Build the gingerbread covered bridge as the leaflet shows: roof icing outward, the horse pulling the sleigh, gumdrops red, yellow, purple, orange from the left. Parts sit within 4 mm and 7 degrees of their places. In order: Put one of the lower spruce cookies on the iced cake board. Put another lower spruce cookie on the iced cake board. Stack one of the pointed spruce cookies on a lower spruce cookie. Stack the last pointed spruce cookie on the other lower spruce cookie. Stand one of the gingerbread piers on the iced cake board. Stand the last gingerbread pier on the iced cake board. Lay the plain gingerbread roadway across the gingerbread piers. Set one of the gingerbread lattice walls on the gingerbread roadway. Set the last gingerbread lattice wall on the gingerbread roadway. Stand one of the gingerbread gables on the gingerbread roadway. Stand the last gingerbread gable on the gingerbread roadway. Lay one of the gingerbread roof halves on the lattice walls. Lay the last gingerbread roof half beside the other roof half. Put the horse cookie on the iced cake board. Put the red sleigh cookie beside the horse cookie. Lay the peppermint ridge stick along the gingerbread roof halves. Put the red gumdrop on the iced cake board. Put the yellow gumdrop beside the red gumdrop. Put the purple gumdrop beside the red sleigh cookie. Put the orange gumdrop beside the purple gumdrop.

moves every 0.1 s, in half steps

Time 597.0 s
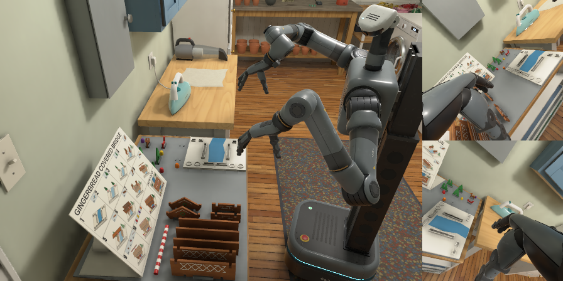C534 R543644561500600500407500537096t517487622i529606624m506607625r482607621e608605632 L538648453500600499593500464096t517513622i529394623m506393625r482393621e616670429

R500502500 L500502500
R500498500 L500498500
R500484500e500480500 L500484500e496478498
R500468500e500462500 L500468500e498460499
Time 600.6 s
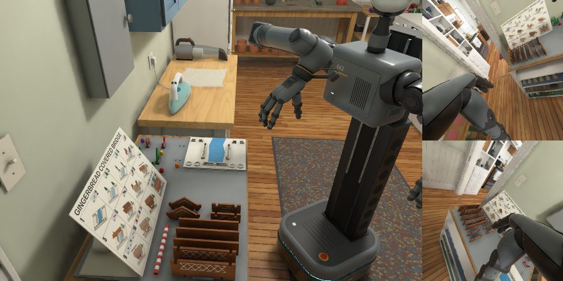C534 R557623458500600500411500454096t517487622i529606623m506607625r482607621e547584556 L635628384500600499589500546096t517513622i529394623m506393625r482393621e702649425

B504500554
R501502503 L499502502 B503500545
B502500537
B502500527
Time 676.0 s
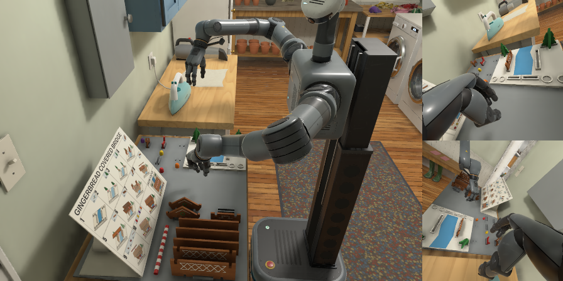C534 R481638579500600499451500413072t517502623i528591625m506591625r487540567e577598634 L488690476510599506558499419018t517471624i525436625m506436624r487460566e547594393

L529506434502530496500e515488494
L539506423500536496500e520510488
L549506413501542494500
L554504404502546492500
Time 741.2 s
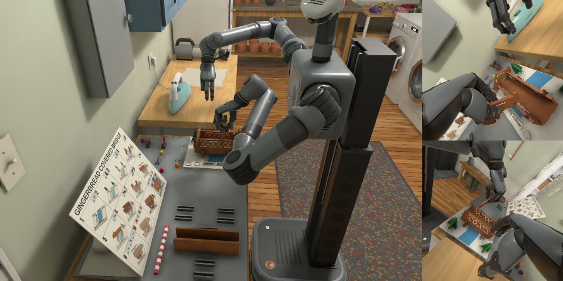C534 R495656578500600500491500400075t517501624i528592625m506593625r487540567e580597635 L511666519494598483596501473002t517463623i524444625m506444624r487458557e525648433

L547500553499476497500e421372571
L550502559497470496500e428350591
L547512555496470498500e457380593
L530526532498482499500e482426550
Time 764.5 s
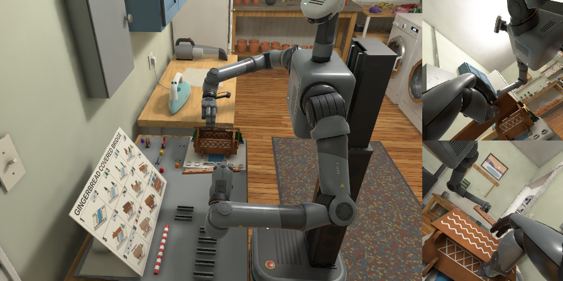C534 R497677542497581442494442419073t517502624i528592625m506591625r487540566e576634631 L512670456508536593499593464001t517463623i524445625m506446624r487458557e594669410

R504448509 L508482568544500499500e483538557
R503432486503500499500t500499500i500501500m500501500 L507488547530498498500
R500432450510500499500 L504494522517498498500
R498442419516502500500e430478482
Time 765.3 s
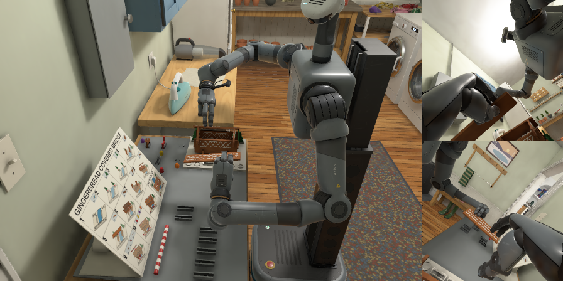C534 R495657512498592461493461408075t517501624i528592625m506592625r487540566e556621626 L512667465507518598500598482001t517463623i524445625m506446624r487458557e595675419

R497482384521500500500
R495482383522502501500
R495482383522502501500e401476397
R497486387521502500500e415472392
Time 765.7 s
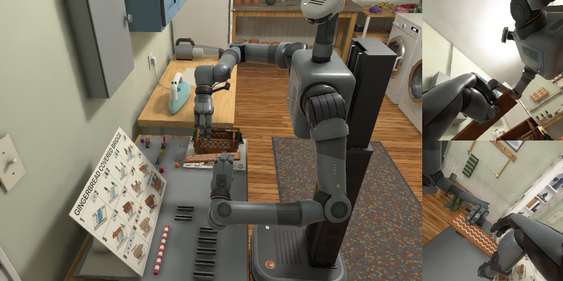C534 R493653488499597477492477403075t517501624i528592625m506592625r487540566e534617608 L512667465507518598500598482001t517463623i524445625m506446624r487458557e595675419

R498504410515502501500
R500526441511500501500
R503538470
R502538488
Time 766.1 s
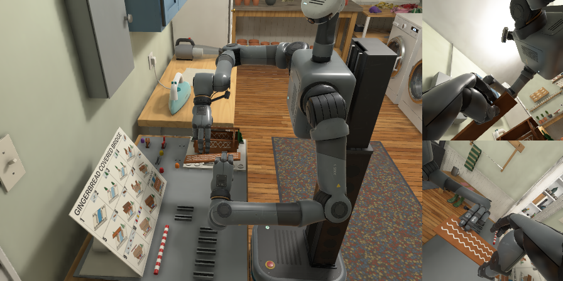C534 R493658476500599484492484402075t517501624i528593625m506592625r487540566e526615594 L512668465507518598500598482001t517463623i524445625m506446624r487458557e595675419

R502524496
hold
R504502500 Lt501482493i499511495r500499500
hold
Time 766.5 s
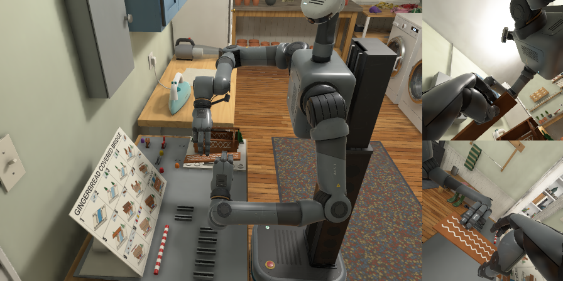C534 R493660476499599483492483402075t517501624i528593625m506592625r487540566e526617593 L512667465507518598500598482001t517463623i524445624m506446624r486457557e595675419

R504504500
R502512496497500494500
R502524492493498487500
R502530492493498487500
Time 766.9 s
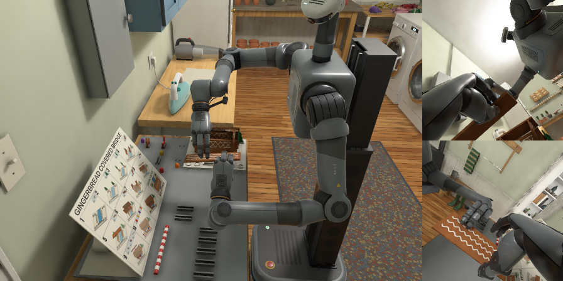C534 R493663475505598480492480402075t517501624i528593625m506592625r487540566e526619593 L512667465507518598500598482001t517463623i524445624m506446624r486457557e595675419

R504530493494498490500
R506530494
R506526494498500499500t500503500i500498500m500497500
R506518497t500505500i500496500m500495500
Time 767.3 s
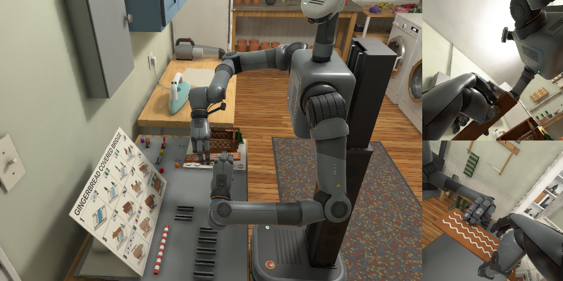C534 R493669473509597478492478403072t517502624i528591625m506591625r487540566e526624591 L512667465507518598500598482001t517463623i524445624m506446624r486457557e595675419

Rt500505500m500495500
R503504499t500505500i500496500m500495500
Rt500505500i500496500m500495500
Rt500505500i500496500m500495500
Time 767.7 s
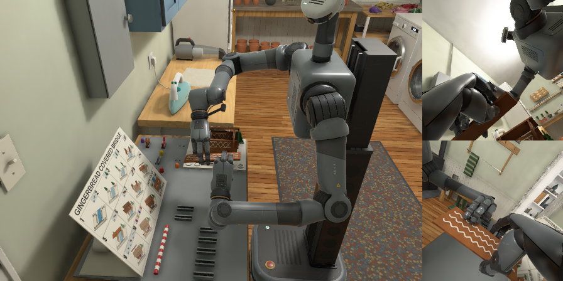C534 R493670473509597478492478403062t517508624i527587625m506585625r487540566e526624591 L512667465507518598500598482001t517463623i524445624m506446624r486457557e595675419

Rt500504500i500496500m500495500
Rt500499500i500496500m500499500
Rt500499500i500496500
Ri500496500m500501500 Lt500486495i499508497m500507497
Rt500506500i500499500m500497500 Lt500495499i500503499m500502499
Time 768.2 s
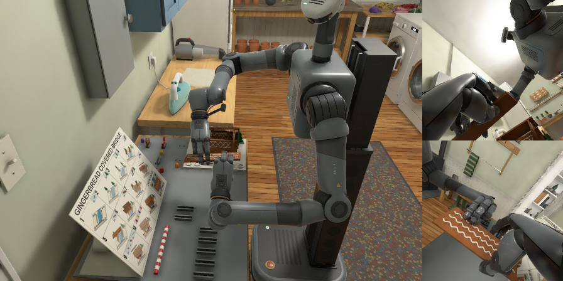C534 R493670473509597478492478403059t517508624i527582625m506583625r487540566e526624591 L512667465507518598500598482002t517463623i524444624m506446624r486457557e595675419

Rt500515500i500496500m500493499r500500498 Lt500501500i500499500m500499500
Rt501522498i499492499m500490498r500500497 Lt500501500i500499500
Rt501522497i499490499m500490498 Lt500502500i500498500m500498500
Rt502522497i499488499m500488498r500500497 Lt500502500i500498500m500498500
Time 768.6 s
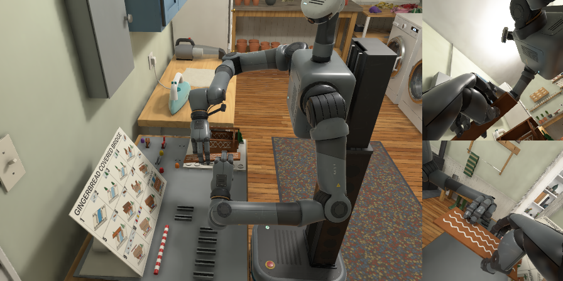C534 R493670473509597478492478403053t516512624i527582625m506582625r487540563e526624591 L512667465507518598500598482006t517466623i524442625m506444624r486457557e595675419

Rm500487498r500500497 Lt500505500i501494500m500493500r500501501
R504500500 Lt500507500i501493500m500491500r500501505
Rr500500497 Li501494500r500501505
Lt500503500r500501505
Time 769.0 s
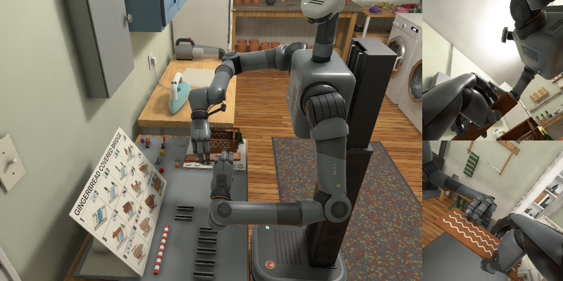C534 R493670473509597478492478403053t516512624i527581625m506581625r487540560e526624591 L512667465507518598500598482021t517472623i525435625m506435624r487458561e595675419

Lr500501505
Rr500501498 Lr500501504
L504502497r500501503
L502498479
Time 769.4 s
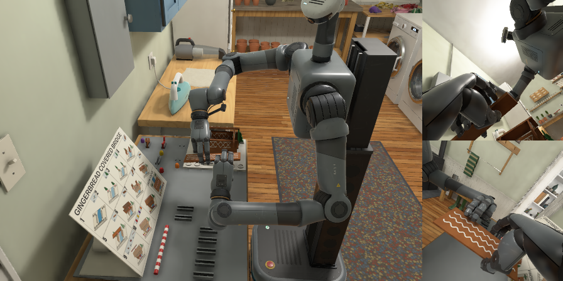C534 R493670473509597478492478403053t516512624i527581625m506581625r487541558e526624591 L512667465507517598500598482022t517473623i525434625m506434624r487460566e595675419

R504502502503500499500r500501499 L500494459497500501500
R504502518511500501500 L499490447488500501500
R507500538521500502500 L501492444477500501500
R510500562536500501500e495456509 L504506446460500503500
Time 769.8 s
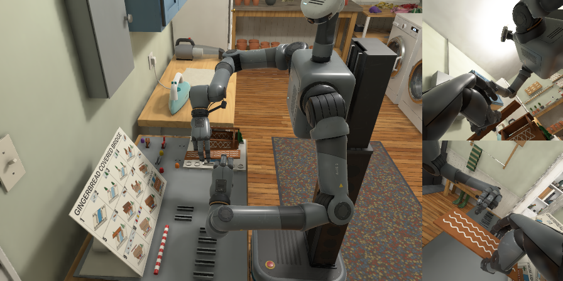C534 R493670480508599489492490401053t516512624i527581625m506581625r487542557e526622592 L511666453507530595499595469022t517473623i525434625m506434624r487460566e594672413

R511502581547498501500e492444502 L506524447445502504500
R511502593554498502500e495444502 L504532446440502506500e477452442
R511502601558498502500e496448498 L504532446440500506500e481452447
R510502603558498502500e497452494 L506532447440500506500e484454455
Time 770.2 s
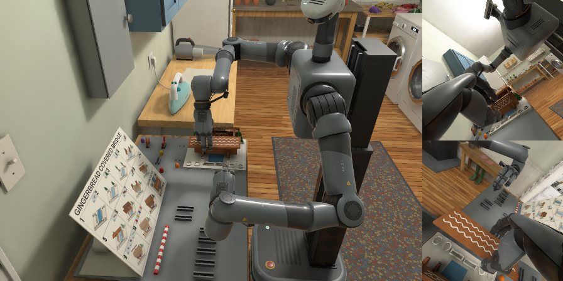C534 R495670502507595529493529405053t516512624i527581625m506581625r487542557e526608595 L512674440506569572496572431022t517473623i525434625m506434624r487460566e594662401

R511504601558498502500e495460488 L507534449440500506500
R511506597556498501500e493468483 L507534449438500505500
R509508584549498502500 L505534448438500505500
R505516553531498501500 L504536450440500506500
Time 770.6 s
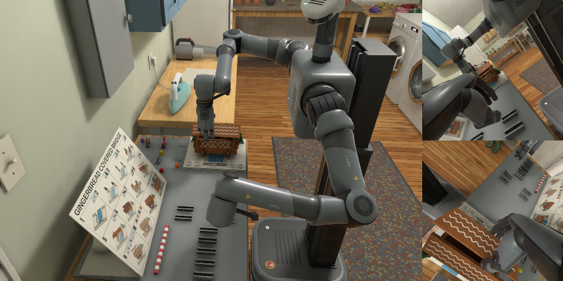C534 R496671523505578562493562422053t516512624i527581625m506581625r487542557e526600595 L512682427503594533494533406022t517473623i525434625m506434624r487460566e596652393

R505526525516498500500 L505536453443502505500
R504520509 L506530460452502504500
R504508502502500501500 L506522472464500503500
L506512485480500503500
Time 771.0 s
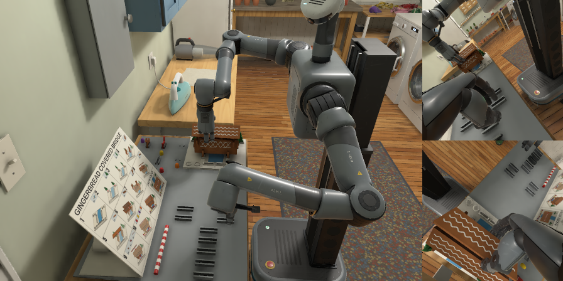C534 R496674525504576565494565425053t517512624i527581625m506581625r487542557e526601595 L513688418501600501493501400022t517473623i525434625m506434624r487460566e598645389

L505504496
hold
R503500499 L504502502500500500500
hold
hold
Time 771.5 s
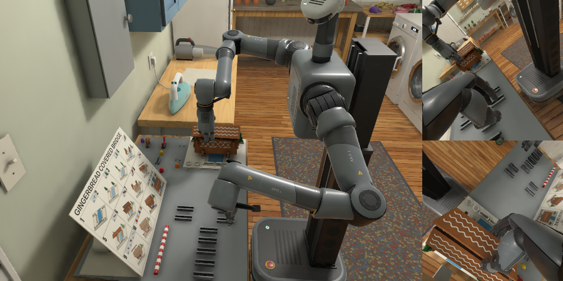C534 R496674525504576565494565425053t517512624i527581625m506581625r487542557e526601595 L513688418501600500492500400022t517473623i525434625m506434624r487460566e598645389

R503502499
R500506500501500498500
R500510500502500496500
R502512501
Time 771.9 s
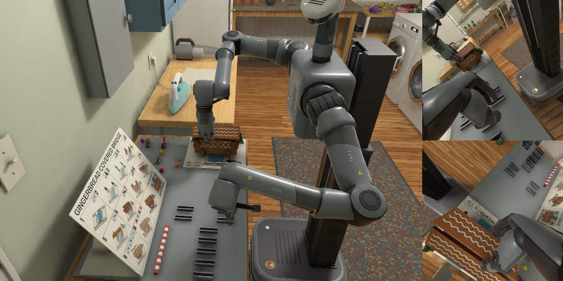C534 R496675525506575566495566425053t517512624i527581625m506581625r487542557e525602594 L513688418501600500492500400022t517473623i525434625m506434624r487460566e598645389

R502512501
R502510501498500499500
R504510500
R504510500500500500500
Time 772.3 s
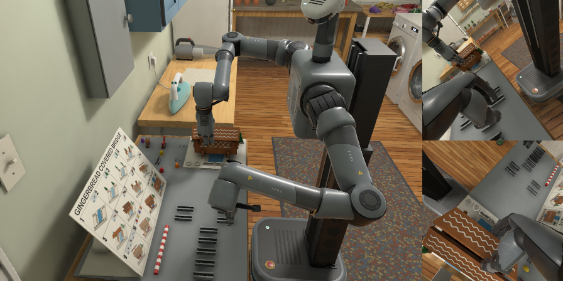C534 R496678525506575565495566425053t517512624i527581625m506581625r487542557e525603594 L513688418501600500492500400022t517473623i525434625m506434624r487460566e598645389

R503508499
R503504499
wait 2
Rt501511499i500495500m500494499
Rt500499500i500499500m500499500
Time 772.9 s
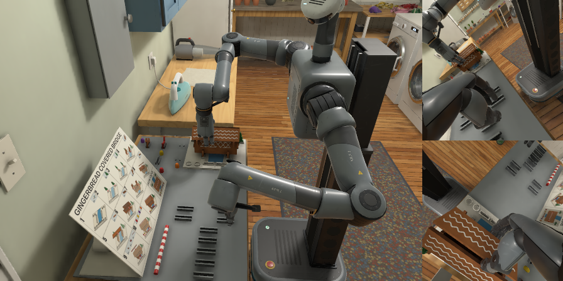C534 R496678525506575566495566425054t517511624i527581625m506581625r487542557e525603593 L513688418501600500492500400022t517473623i525434625m506434624r487460566e598645389

Ri500501500m500501500
Rt500499500i500502500m500502500
Rt500499500i500502500m500502500
Rt500499500i500502500m500502500
Rt500493500i501507500m500508500r500499504
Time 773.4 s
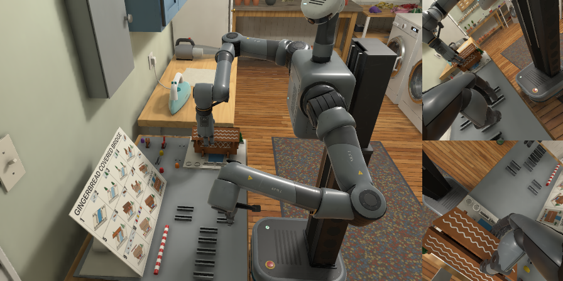C534 R496678525506575566495566425060t516508624i527584625m506584625r487542557e525603593 L513688418501600500492500400022t517473623i525434625m506434624r487460566e598645389

Rt500493500i501507500r500498506
Rt500495500r500498506
Rr500500505
R503492495r500500504
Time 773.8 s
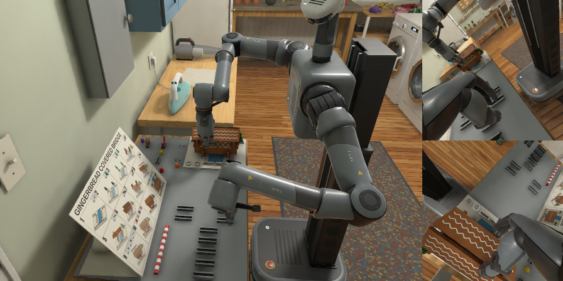C534 R496678525506575566495566425073t516502624i528591625m506591625r487540564e525603593 L513688418501600500492500400022t517473623i525434625m506434624r487460566e598645389

R502478483
R502464480
R502456488
R503442495
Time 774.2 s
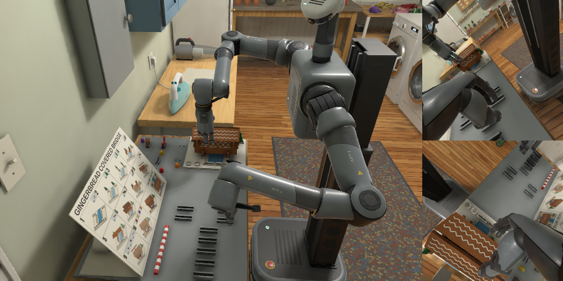C534 R496671521506575566495566425073t516502624i528591625m506591625r487540566e525600591 L513688418501600500492500400022t517473623i525434625m506434624r487460566e598645389

R504428500e501468494
R504428502e503464495
R504442500e501478494
R503464499
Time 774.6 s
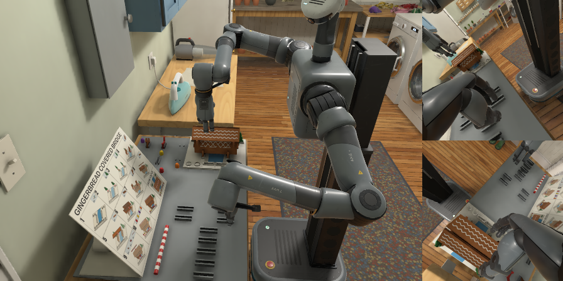C534 R496656521506575565495566425073t516502624i528591625m506591625r487540566e526593592 L513688418501600500492500400022t517473623i525434625m506434624r487460566e598644389

hold
R502500501
hold
hold
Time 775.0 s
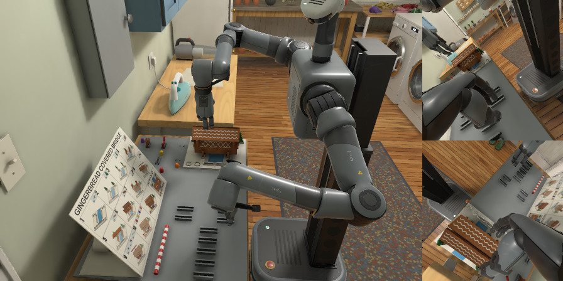C534 R496654521506575566495566425073t516502624i528591625m506591625r487540566e526592592 L513688418501600500492500400022t517473623i525434625m506434624r487460566e598644389

B499500495
B498500481
R504500502 B496500462
L503500504 B494500448
